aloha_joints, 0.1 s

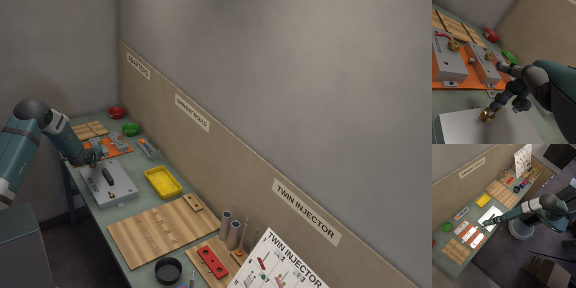R joints 45 51 101 -27 5, 538 -452 55, 25 -18 -95, 62 -72 30, 0, tips 55 86 90, 23 45 124, 6 44 75. Torso joints 628. Base. Camera -711 -75 1069, 63 -53 -57, -58 -81 12
[0.785, 0.896, 1.767, -0.478, 0.087, 0.00, 0.055, 0.086, 0.090, 0.023, 0.045, 0.124, 0.006, 0.044, 0.075, 0.628, 0.000, 0.000, 0.000]

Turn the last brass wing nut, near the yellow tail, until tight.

[0.796, 0.884, 1.795, -0.491, 0.084, 0.00, 0.030, 0.045, 0.079, 0.014, 0.033, 0.117, 0.006, 0.044, 0.075, 0.628, 0.000, 0.000, 0.000]
